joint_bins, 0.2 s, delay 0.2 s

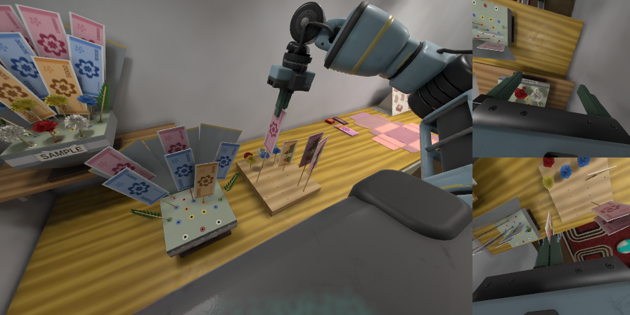R joints 128 59 -101 91 -66 99 46, 440 -354 434, 0 17 -98, -21 -96 -17, 0. L joints 138 35 -107 53 -68 115 -162, 500 359 571, 0 1 -100, 1 100 1, 110. Torso joints 517. Base. Head -26 41. Camera 87 -36 650, 68 -33 -66, -43 -90 0

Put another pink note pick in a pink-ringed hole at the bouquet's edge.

121 122 138 121 130 127 77 1 128 128 128 129 128 128 128 255 128 128 128 128 128 128
